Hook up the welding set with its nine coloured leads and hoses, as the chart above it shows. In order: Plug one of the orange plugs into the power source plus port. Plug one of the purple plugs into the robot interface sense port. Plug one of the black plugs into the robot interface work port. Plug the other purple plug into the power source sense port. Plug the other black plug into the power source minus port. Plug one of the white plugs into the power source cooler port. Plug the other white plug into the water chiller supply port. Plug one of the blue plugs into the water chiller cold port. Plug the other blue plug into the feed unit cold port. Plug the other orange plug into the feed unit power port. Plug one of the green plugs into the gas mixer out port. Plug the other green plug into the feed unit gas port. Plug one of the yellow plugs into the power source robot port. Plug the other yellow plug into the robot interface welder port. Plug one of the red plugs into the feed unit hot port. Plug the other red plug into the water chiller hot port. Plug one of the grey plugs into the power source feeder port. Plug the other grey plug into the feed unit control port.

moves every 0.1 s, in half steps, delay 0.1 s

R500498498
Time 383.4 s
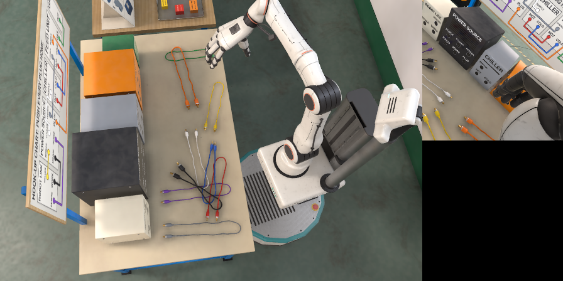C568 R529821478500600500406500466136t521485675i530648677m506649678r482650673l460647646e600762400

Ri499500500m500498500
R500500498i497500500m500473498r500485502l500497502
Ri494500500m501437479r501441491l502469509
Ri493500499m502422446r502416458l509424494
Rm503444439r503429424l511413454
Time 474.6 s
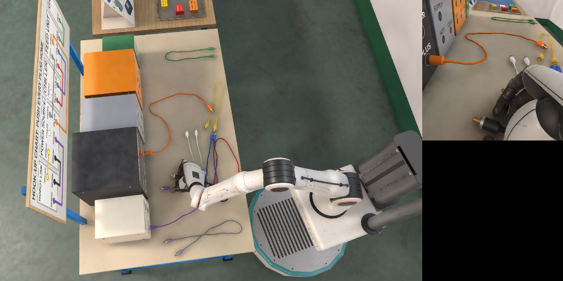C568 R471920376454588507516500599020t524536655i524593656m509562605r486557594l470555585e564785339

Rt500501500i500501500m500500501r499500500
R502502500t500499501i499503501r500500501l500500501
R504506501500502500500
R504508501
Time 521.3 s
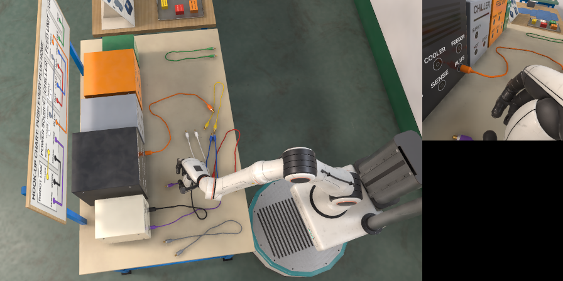C568 R472905370455589490477499597012t524542654i525591656m509561605r486557594l470556584e577770343

R489524496
hold
hold
hold
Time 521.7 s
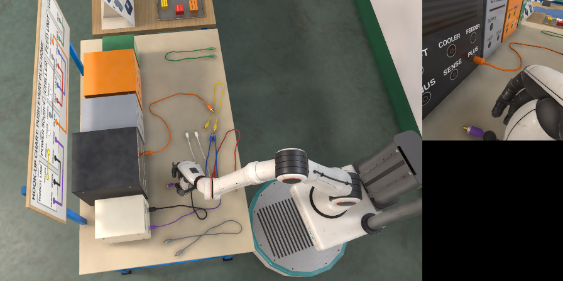C568 R469911368456589487472500596013t524542655i525591656m509561605r486557594l470556584e573774344

R483522495500496502500
R465542489500492502500
R471544490500494500500
R485528495
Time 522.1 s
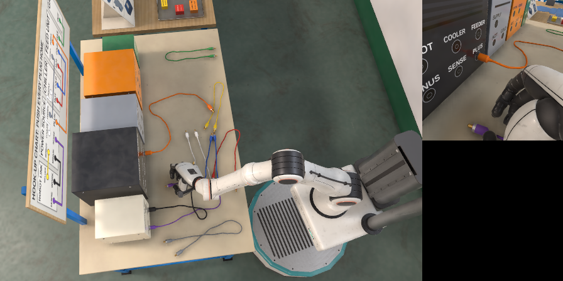C568 R465916367456588485469500595013t524542655i525591656m509561605r486557594l470556584e569778344

R496512497
hold
hold
R502498500
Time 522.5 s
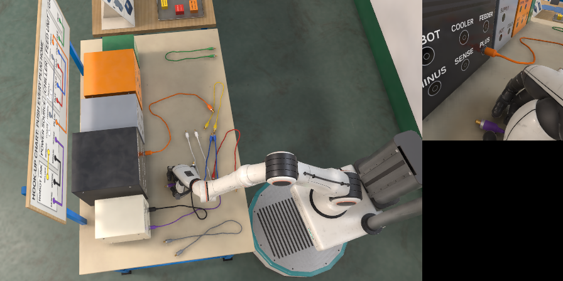C568 R463920366456588485469500595013t524542655i525591656m509561605r486557594l470556584e566782344

hold
R502502500
R502506500
R502508500
R502506500
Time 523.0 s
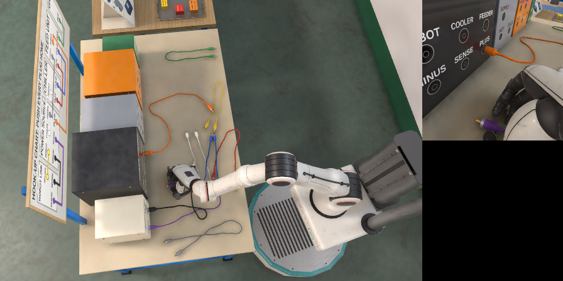C568 R463921366456588485469500595013t524542655i525591656m509561605r486557594l470556584e566782344

R502506500
R502498500
hold
hold
hold
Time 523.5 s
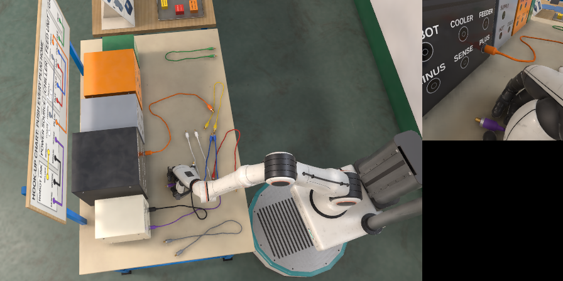C568 R463922366456588485469500595013t524542655i525591656m509561605r486557594l470556584e565783344

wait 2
R500494500498496512500t500503500i500498500
R500492500494494521500t500506500i500495500
R504494501492494519500
R502496498i500495500
